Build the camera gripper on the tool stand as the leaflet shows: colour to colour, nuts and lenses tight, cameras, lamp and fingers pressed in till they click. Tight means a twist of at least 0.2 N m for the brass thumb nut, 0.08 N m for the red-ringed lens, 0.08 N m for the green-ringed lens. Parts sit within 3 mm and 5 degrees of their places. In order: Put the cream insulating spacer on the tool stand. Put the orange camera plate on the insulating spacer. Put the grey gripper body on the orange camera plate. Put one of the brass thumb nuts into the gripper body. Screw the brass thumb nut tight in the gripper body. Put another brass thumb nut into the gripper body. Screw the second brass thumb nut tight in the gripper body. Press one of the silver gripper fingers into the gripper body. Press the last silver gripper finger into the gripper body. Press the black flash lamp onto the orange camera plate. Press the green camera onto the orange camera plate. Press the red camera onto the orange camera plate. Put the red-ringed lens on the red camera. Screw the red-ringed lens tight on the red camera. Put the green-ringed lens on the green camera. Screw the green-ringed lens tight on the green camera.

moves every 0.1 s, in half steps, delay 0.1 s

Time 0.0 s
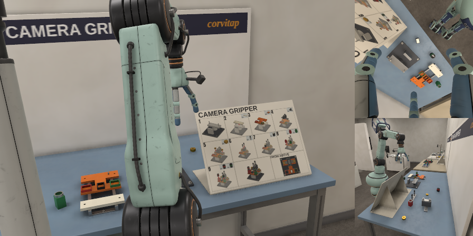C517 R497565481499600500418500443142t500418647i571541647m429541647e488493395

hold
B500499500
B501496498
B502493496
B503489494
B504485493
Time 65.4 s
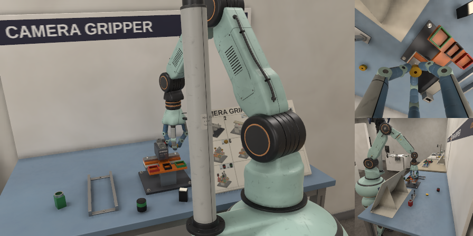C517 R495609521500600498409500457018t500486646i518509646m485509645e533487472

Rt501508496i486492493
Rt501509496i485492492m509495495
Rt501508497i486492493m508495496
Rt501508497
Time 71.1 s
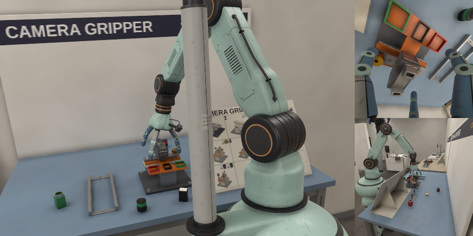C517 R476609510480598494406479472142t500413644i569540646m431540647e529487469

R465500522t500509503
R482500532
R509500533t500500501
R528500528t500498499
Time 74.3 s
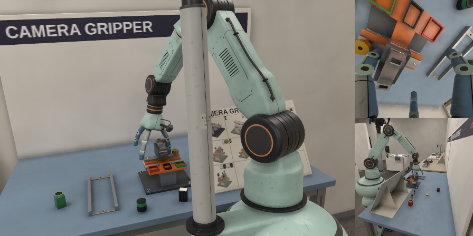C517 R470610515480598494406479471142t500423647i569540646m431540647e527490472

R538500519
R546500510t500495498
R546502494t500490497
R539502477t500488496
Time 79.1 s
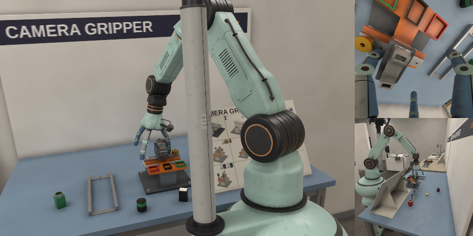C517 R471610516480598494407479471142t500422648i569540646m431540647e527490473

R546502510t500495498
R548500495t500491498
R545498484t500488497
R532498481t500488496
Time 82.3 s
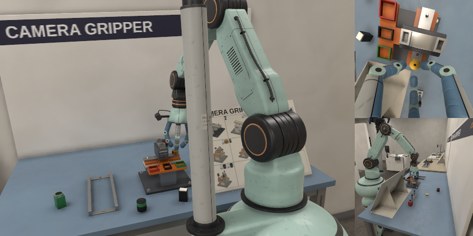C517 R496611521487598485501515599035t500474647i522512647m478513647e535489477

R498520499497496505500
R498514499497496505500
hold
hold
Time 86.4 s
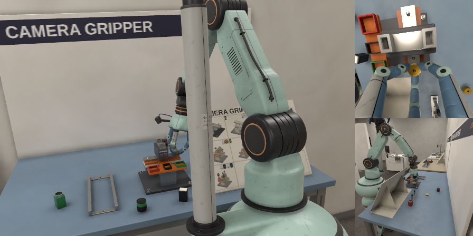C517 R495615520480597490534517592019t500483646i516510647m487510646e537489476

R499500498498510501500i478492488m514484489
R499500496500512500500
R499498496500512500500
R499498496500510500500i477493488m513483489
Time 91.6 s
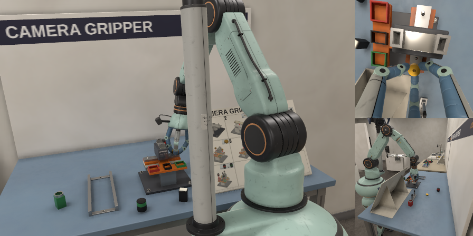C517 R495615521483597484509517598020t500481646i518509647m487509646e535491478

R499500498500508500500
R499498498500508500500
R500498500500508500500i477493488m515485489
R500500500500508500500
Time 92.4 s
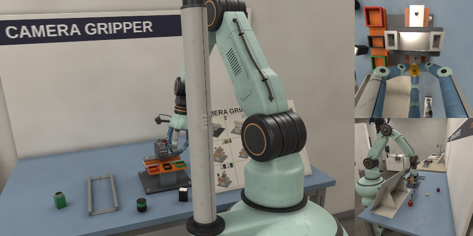C517 R495615521482597486520517596019t500482646i516510646m488510646e536490478

R499500498500508500500
R499498498500508500500
R499498498500508500500
R499500498500508500500
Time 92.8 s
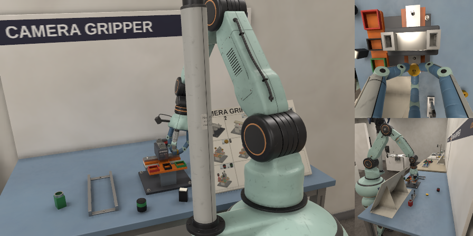C517 R495615521481597488526517595019t500482646i516510646m488510646e536489477

R499500498500510500500
R499498498498510501500m512482490
R499500498498508501500
R499500496500508500500
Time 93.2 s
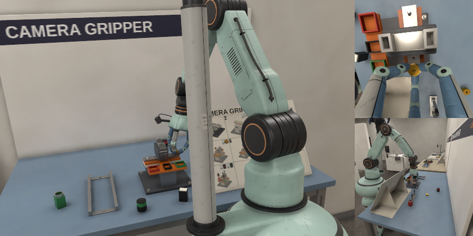C517 R495615521480597489531517594019t500482646i516510646m488510646e536489477

R499498496500510500500
R499500496498510501500i478493489m511481490
R499500496498510501500
R499500496500510500500i478494489m510480490
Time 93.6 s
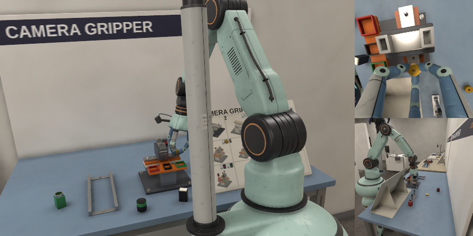C517 R495615520480597490536517592019t500482646i516510646m489511646e536489476

R499500496500510500500
R499500496498510501500
R499500496498510501500m510479490
R499500496498508501500
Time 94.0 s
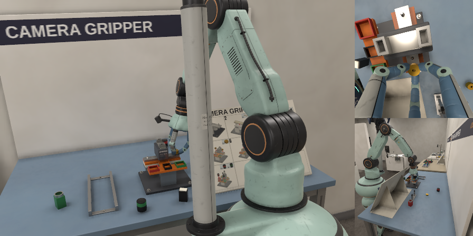C517 R495615520479597491542517589019t500482646i516510646m489511646e537488476

Ri478495488m509478489
R499500496500504500500
hold
hold
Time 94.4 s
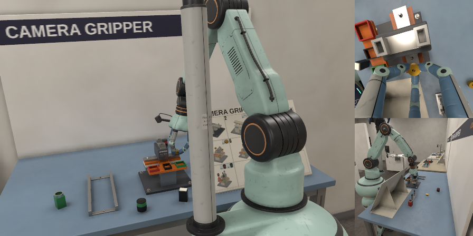C517 R495615520479598492544516588019t500482646i516510646m488511646e537488475

R499500496498498501500t500511495i484494492m510486492
R499500496498496501500t500504499i494499498m503495498
R499500496498494501500t500499500i501500500m499501500
R499500498498492501500t500496500i502501500m497501500
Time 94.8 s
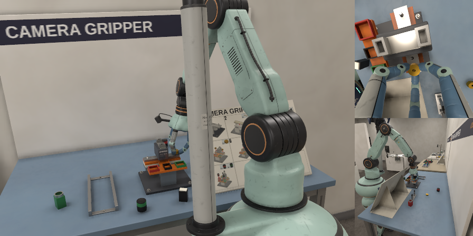C517 R495615520479597492542517589020t500482646i517510647m489511646e537488476

R500500500498488501500t500494500i504502500m495501500
R498500501500482500500t500493500i505502499m490502500
R499500502500476500500t500496500m491501500
R499500502500472500500i502501500
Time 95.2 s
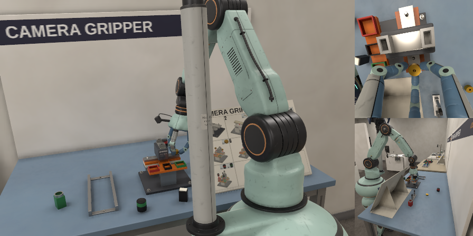C517 R495614520480597489531517593032t500475646i521512646m482513646e536489477

R501500502500470500500m497500501
R499500502500468500500t500500501
R499500502500468500500
R499500504500472500500m500499500
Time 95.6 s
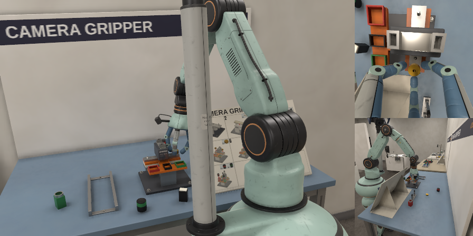C517 R495614521483597485509517598036t500474646i523513646m477514647e535491478

R501500502500482500500
hold
hold
R500500500500494500500t500506500i496498500m505497500
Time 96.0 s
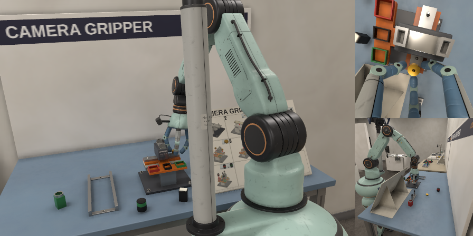C517 R495614521485597483498517599036t500474647i522513647m477513647e535491479

R498500501500488500500
R498500501500486500500t500506500i496497500
R500500500498488501500t500506500i496497500m505497500
Rt500501499i496497500m505497500
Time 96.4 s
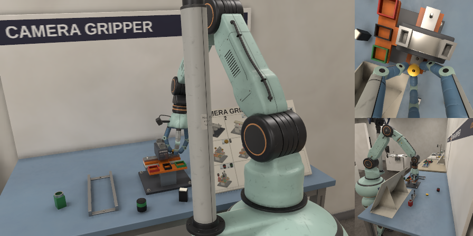C517 R495614521487597482490517598026t500480647i519511647m482510647e534492480

R501500502500498500500i496498500m505497500
Ri500500499m505497500
Rt500507498i494497497m505498497
Rt500515495i485492492m514493492
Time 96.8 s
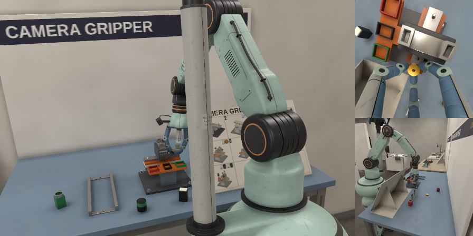C517 R495614521487597481488517598022t500480647i518510647m485508648e534492480

Rt500517493i481490490m517491489
R498500501500504500500
R498500501500506500500i481489489m518490488
R500500500500508500500t500517492i479488488m520488487
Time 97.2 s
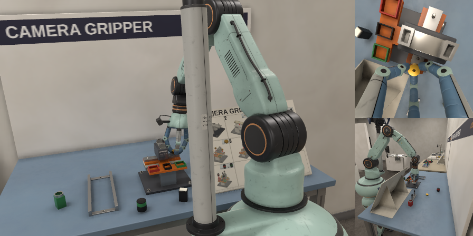C517 R495615521487597481490517598020t500482647i517509646m486508647e534492480

R500500500501508502500t500519490i476487485m522487484
R498500501501508502500t500517491i478489487m520488487
R498500501500508500500t500519490i476488485m522487485
R498500501500508500500t500520490i474488484m522486484
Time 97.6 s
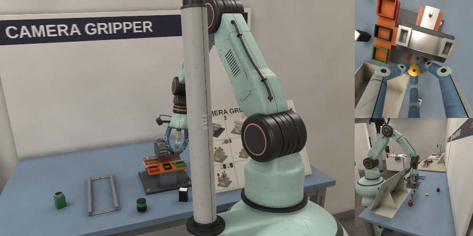C517 R495615521485597483496517598019t500482646i518508646m487509646e534492479

R498500501500508500500m522485484
R498500501500510500500t500519490i474488485
R498500501500510500500
R498500501499508502500
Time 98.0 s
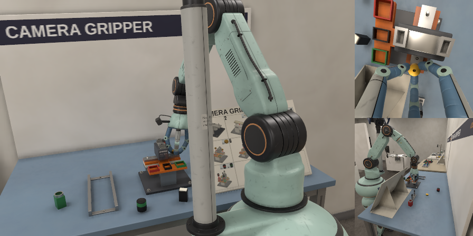C517 R495615521485598484502517599019t500482646i518508647m487509646e535491479

R498500501499508502500
R498500501500510500500i473490484
R498500501500510500500m520484485
R498500501500508500500
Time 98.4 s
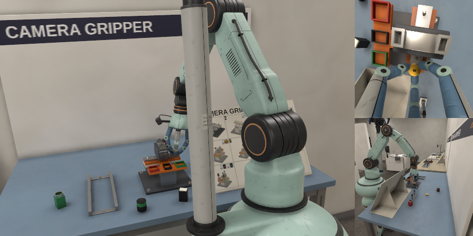C517 R495615520484597484508517598019t500482646i518508647m488510646e535491478

R498500501500508500500
R498500501500510500500i472491484m519482485
R498500501498510501500
R498500501498510501500
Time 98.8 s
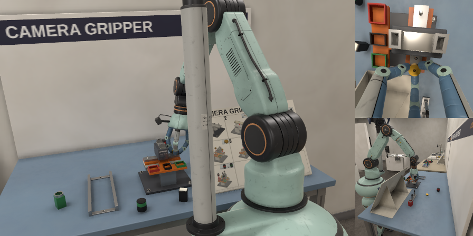C517 R495615520483597485513517598019t500483646i519508647m488510646e535490478

R500500500500510500500i471492484
R500500500501508502500
R500500500501508502500
R500500500500510500500t501519491i470494484m518480485
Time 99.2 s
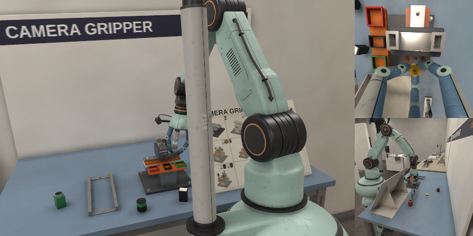C517 R495615520482597487519517597019t500483646i519507647m488510646e536490477

R500500500500510500500
R500500500498510501500
R500500500498510501500
R500500500500510500500t501518490i469495483m517478484
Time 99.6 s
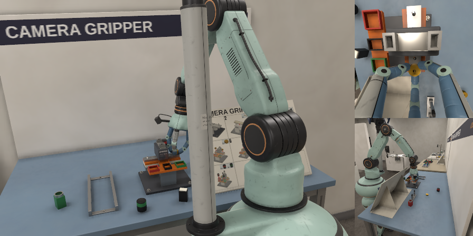C517 R495615520481597487525517595019t500483647i519507647m488510646e536490477

R500500500500508500500
R500500500498508501500t501518491i468496483m517478485
R502500499498510501500t501518490
R501500498500510500500t501518490m517477484
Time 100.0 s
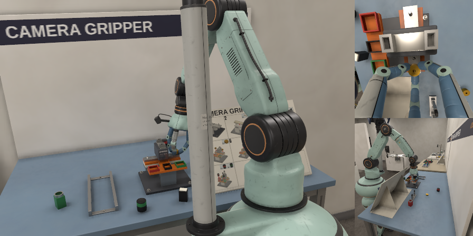C517 R495615520481597488530517594019t500483647i517509647m488510646e536489477

R499500498500510500500t501519491
R499500498498510501500t501519490i477487485m516477485
R499500498498510501500t501519490i478487485
R499500496500510500500t501520490i479486486
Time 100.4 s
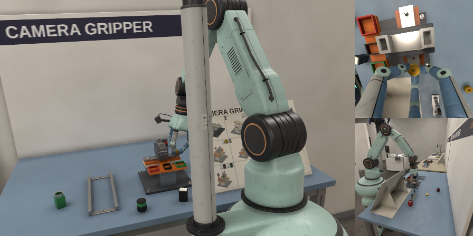C517 R495615521480597490536517592018t500482647i512513646m488510646e536489476

R499500496500510500500t501520490m515476485
R499500496498510501500t501520490i478486485
R499500496499510502500t501520490
R499500496501510502500t501520490i478486485
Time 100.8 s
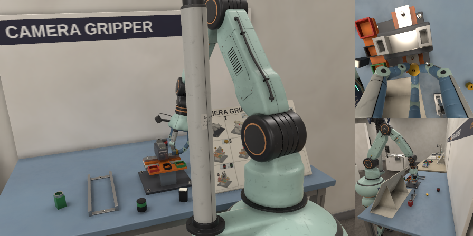C517 R495615521479597491541517590018t500482647i513512646m489510646e537489476

R499500496500508500500t501520490m514475485
R497500495498506501500t501520489
Rt501520489
Rt501520489i478486485
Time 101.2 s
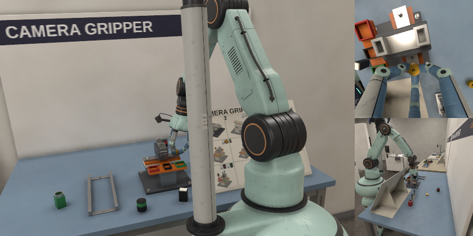C517 R495615521479597492544517588018t500481647i514511646m489510646e537488475

Rt501520489m513475485
Rt501516493i483489490m513483489
R497500497498500501500t500505498i494496497m504494497
R497500497498496501500t500499500i501501500m499500500
R497500497498494501500t500497500i502501500m497501500
R498500499500492500500t500494500i504502500m495502500
R498500501500486500500t500492500i507501500m490502500
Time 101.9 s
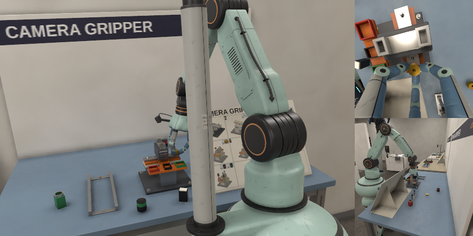C517 R495615520479597491541517590023t500480647i516514647m487512646e536489476

R498500501500482500500t500495500i507501500m488502501
R501500502500476500500i504499500m493501501
R501500502500470500500
R499500502500470500500m500499500
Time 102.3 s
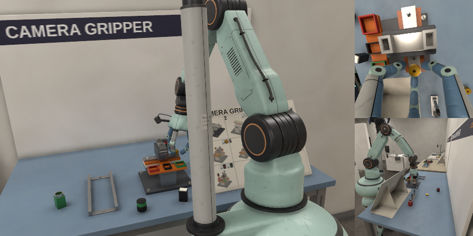C517 R495615520481597488526517595037t500473647i523514647m477514647e536490477

R499500502498470501500
R499500502498470501500
R499500504500470500500
R501500502500482500500
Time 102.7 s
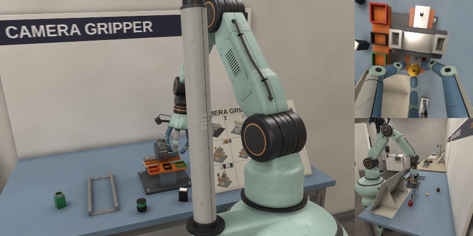C517 R495614521484597483504517598037t500473647i523513646m477513647e535491479

hold
R500500500
hold
R500500500500498500500t500506500i496498500m504498500
R500500500500492500500
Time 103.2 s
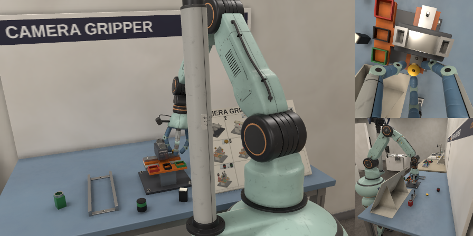C517 R495615521485597483499517598036t500474647i523513646m477513647e535492479

R498500501500488500500t500506500i496498500m504498500
R498500501500486500500t500506500i496497500m505498500
R500500500500488500500t500501500i496497500m504498500
Rt500500499i496497500m504497500
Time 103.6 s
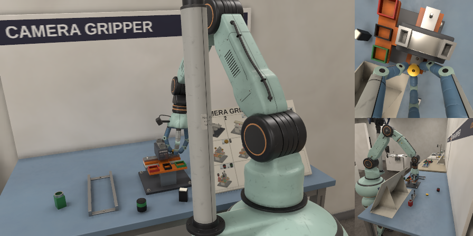C517 R495614521487597481490517598025t500480648i518510647m482511647e534492480

Ri500500499m504497500
Ri500500499m504497500
Rt500504499i495497498m504498498
R500500500t500510496i487493494m511494494
Rt500515494i481489490m516491490
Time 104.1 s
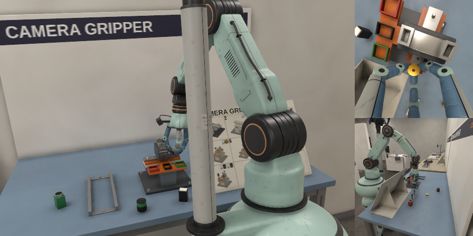C517 R495615521487597481489517598021t500480646i517509646m485508647e534492480

R500500500500502500500i481489490m517491490
R500500500501506502500
R500500500501508502500i481490490
R500500500500508500500
R500500500500508500500i481491490
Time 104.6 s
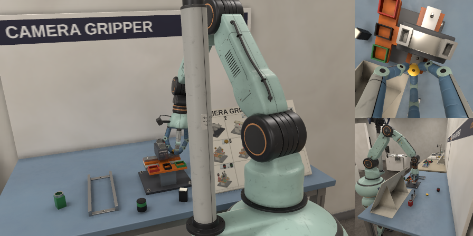C517 R495615521486597482493517598020t500481646i517509647m486508647e534492479

R500500500500508500500t500514493i480490489m517489489
R500500500500508500500t500516492i477489487m519488487
R498500501500508500500t500518491i475488485m521487485
R498500501500508500500i473488484m522486485
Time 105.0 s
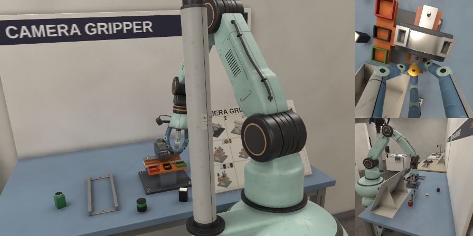C517 R495615521485597483498517599020t500481646i517508647m487509646e535491479

R498500501500508500500
R498500501498508501500
R500498500498510501500
R500500500500510500500i473490484m521485485
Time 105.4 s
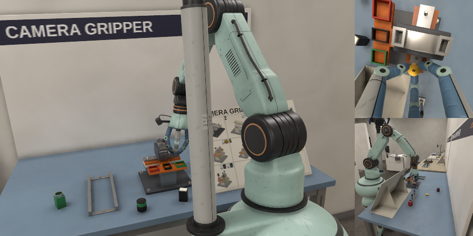C517 R495615521484597483504517598019t500481646i518508647m488509646e535491479

R498500499501508502500
R498500499501508502500
R498500501500510500500
R498500501500510500500i471491484m519484485
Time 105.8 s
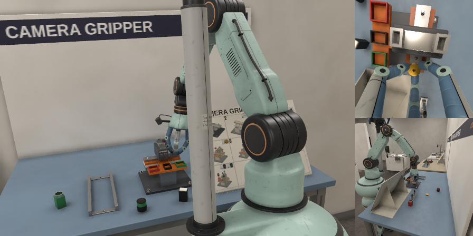C517 R495615521483597485510517598019t500481646i518507647m488510646e535491478

R498500501498508501500
R498500501498508501500
R498500501500510500500t501518491i471492484m518482485
R498500499500510500500
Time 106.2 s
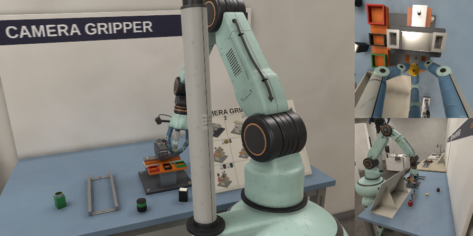C517 R495615521483597486515517597020t500481646i518507647m489510646e535490478

R499500498500508500500t501518491i470493484
R500500500498508501500
R500500500498510501500t501518491i470494483m517481485
R500500500500510500500
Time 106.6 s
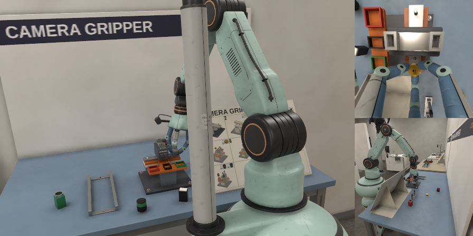C517 R495615521482597487521517596019t500482646i518507647m488510646e536490478

R499500498501510502500
R499500498501508502500t501518491i469495483m517480485
R501500498498508501500t501517491
R501500498498510501500
